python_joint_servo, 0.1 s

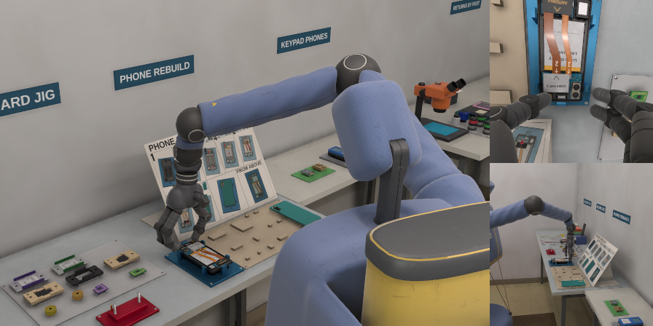R joints 114 6 -113 91 -64 26 64, 761 151 46, -4 9 -99, -37 92 10, 62, tips 0 -43 169, 15 42 171, -15 42 171. Torso joints 464. Base. Camera -699 555 935, 85 -34 -40, -37 -93 1
arm.servo_j([1.990, 0.111, -1.976, 1.581, -1.112, 0.456, 1.119])
arm.gripper.move(0.062)
arm.move_thumb(0.000, -0.043, 0.169)
arm.move_index(0.015, 0.042, 0.171)
arm.move_middle(-0.015, 0.042, 0.171)
torso.move(0.464)
base.move(0.000, 0.000, 0.000)

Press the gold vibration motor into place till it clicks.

arm.servo_j([1.989, 0.109, -1.974, 1.579, -1.113, 0.457, 1.120])
arm.move_middle(-0.015, 0.041, 0.171)
